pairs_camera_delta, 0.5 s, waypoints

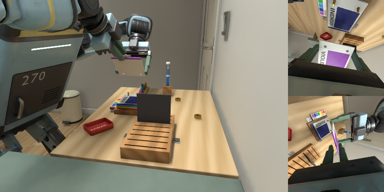R -74 -138 659, 40 43 81, 13 -90 41, 17. L -47 -98 761, -13 90 -41, 98 6 -19, 103. Base. Camera 320, -2 -94 -33

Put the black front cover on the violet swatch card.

R: position x=+62 y=+68 z=-52 rotation rx=-29.5 ry=-1.8 rz=+5.8 | L: position x=+5 y=+54 z=+39 rotation rx=+29.6 ry=+1.7 rz=-6.2 grip=-10 | base forward=+0 left=+0 turn_left=+0.0
